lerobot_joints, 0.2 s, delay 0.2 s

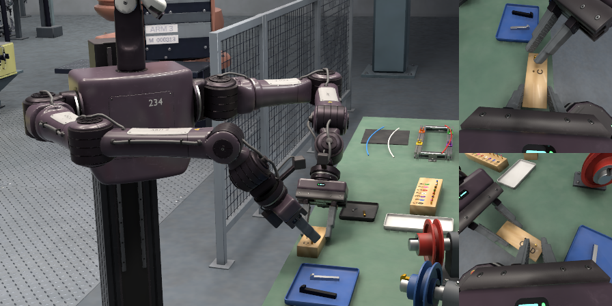R joints 91 -6 -89 55 -53 16 -111, 555 246 899, 4 66 -75, 100 -5 0, 23. L joints 82 90 -86 120 -46 5 -99, 496 291 871, 50 -42 -75, -64 -77 0, 44. Torso joints 607. Camera 1913 -458 1526, -90 35 -28, 37 93 -3
{"right_j1.pos": 90.5, "right_j2.pos": -6.3, "right_j3.pos": -88.5, "right_j4.pos": 54.5, "right_j5.pos": -53.2, "right_j6.pos": 16.3, "right_j7.pos": -110.7, "right_grip.pos": 21, "left_j1.pos": 81.8, "left_j2.pos": 90.2, "left_j3.pos": -85.8, "left_j4.pos": 119.7, "left_j5.pos": -46.0, "left_j6.pos": 5.3, "left_j7.pos": -99.4, "left_grip.pos": 40, "t1.pos": 606.7}

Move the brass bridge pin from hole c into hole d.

{"right_j1.pos": 92.5, "right_j2.pos": -5.0, "right_j3.pos": -87.4, "right_j4.pos": 56.1, "right_j5.pos": -54.9, "right_j6.pos": 17.0, "right_j7.pos": -109.7, "right_grip.pos": 21, "left_j1.pos": 81.6, "left_j2.pos": 89.6, "left_j3.pos": -86.0, "left_j4.pos": 119.3, "left_j5.pos": -46.7, "left_j6.pos": 5.1, "left_j7.pos": -99.5, "left_grip.pos": 31, "t1.pos": 606.4}
